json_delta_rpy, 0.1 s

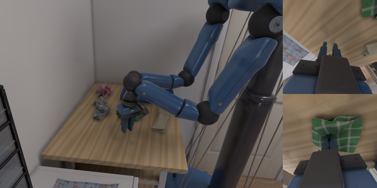R 492 -47 16, 0 1 -100, -18 -98 -1, 7. L 510 148 74, 7 0 -100, -82 -57 -5, 22. Base. Camera 480 828 583, -3 -90 -44, -100 0 6

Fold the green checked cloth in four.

{"right": {"position": {"x": -0.2, "y": 0.0, "z": 0.4}, "rotation": {"roll": -0.2, "pitch": -0.1, "yaw": 0.0}, "grip": 0.05}}
